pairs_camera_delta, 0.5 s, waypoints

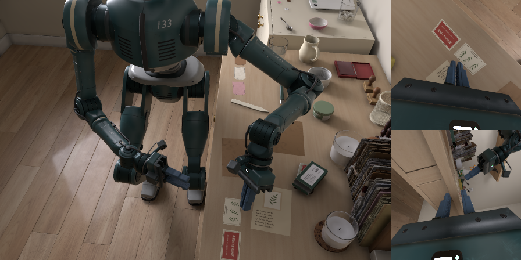R -31 158 999, 88 34 -34, -1 -69 -72, 25. L 134 198 882, -16 91 38, -41 -41 81, 4. Camera 830, -1 -69 -72

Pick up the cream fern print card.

R: position x=+2 y=+4 z=-4 rotation rx=-0.1 ry=-0.5 rz=-0.4 | L: position x=-11 y=+19 z=+19 rotation rx=+0.0 ry=-0.2 rz=+0.0 grip=+3
